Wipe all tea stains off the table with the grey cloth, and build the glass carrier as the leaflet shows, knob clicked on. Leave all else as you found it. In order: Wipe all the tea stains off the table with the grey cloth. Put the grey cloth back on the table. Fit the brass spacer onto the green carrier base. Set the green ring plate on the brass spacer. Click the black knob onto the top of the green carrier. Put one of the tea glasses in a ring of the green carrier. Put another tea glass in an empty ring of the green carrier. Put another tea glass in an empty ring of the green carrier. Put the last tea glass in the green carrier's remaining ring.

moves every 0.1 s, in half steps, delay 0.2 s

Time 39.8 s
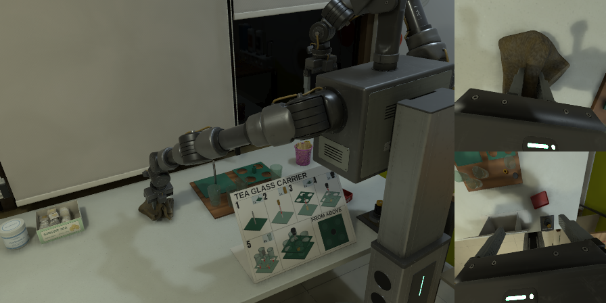C526 R581610582500600500587500549110e641510583 L412722573478591535585500552024e467626512

L500502500500500500540
L501502502500500500540
L500500500500500500540
L500500500500500500540
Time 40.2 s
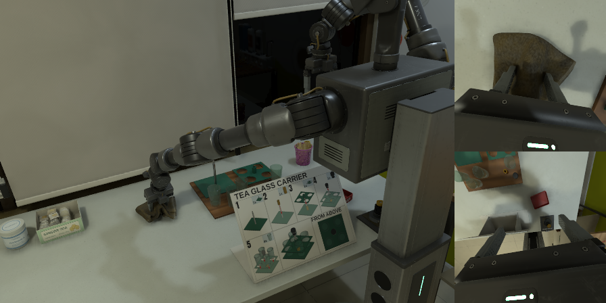C526 R581610582500600500587500549110e641510583 L412723573478591536585500552064e468627512

hold
hold
hold
hold
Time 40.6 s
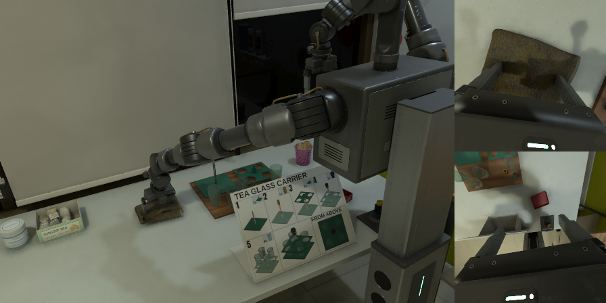C526 R581610582500600500587500549110e641510583 L412723573478591536585500552110e468627512

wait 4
L506470498
L515440494500500500490
L532420490500504500490
L554420487499508498460
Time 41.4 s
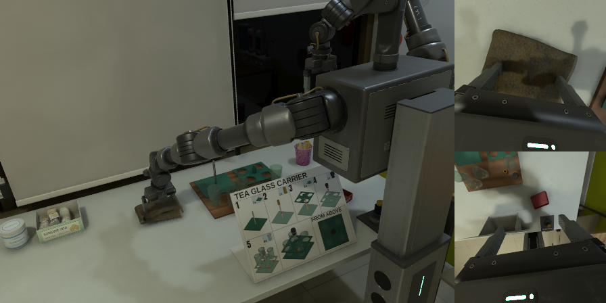C526 R581610582500600500587500549110e641510583 L412719573478591536585500552110e466625510

L572426485499512498460
L586438485499514498460e474452438
L594448485499514498460e482460452
L598454484499514498466
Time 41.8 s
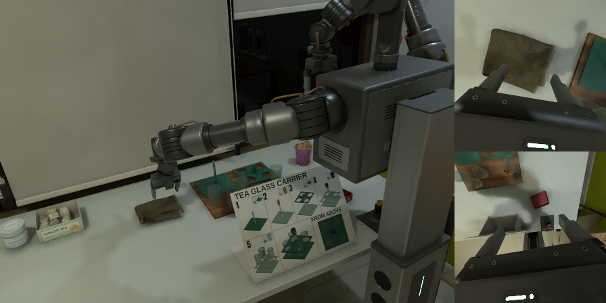C526 R581609581500600500587500549110e641510583 L422705570480591536588501548089e456613494

L602464483499516498500
L605472484498516497500
L606482485498514497500
L609490486498514497500
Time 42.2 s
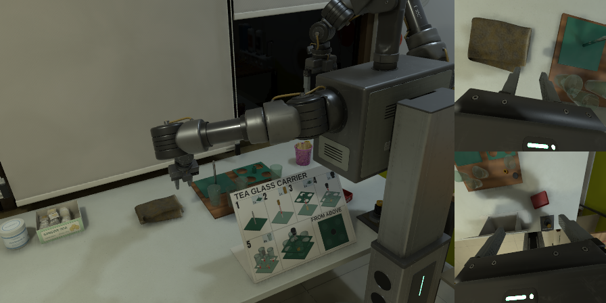C526 R581610582500600500587500549110e641510583 L443695567484591538592501539040e453606484

L608498484496514498500
L608500484497514499500
L608502484497514499500
L606504485499514498500e506506534
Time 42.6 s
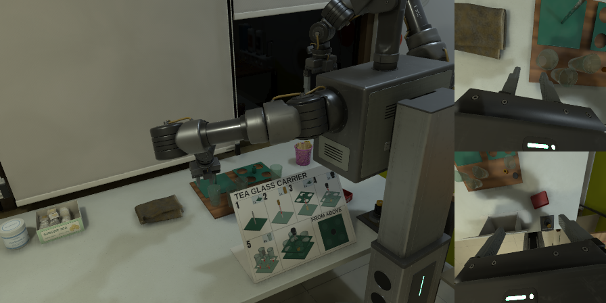C526 R581610582500600500587500549110e641510583 L468692564489592538596500528040e453606484

L589502488499512498500
L566500491499508498500
L537500494497504499500
hold
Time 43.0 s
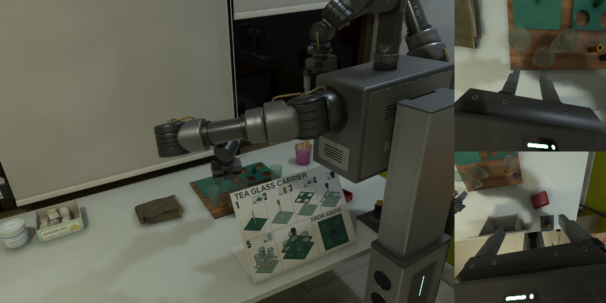C526 R581610582500600500587500549110e641510583 L488692561493592538598500519040e454607490

hold
hold
B500500496
B499500485
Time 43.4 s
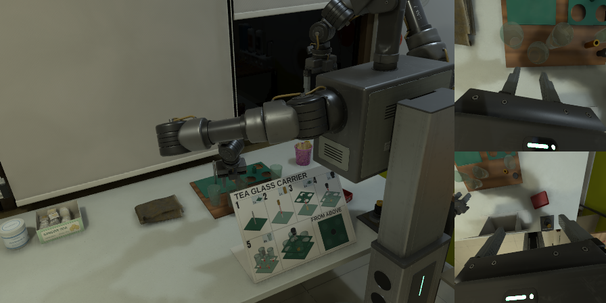C526 R581610582500600500587500549110e641510583 L491693560493593537598500518040e455608493

L501500502 B498500470
B497500455
L505498504 B497500443
R506500501 B497500435
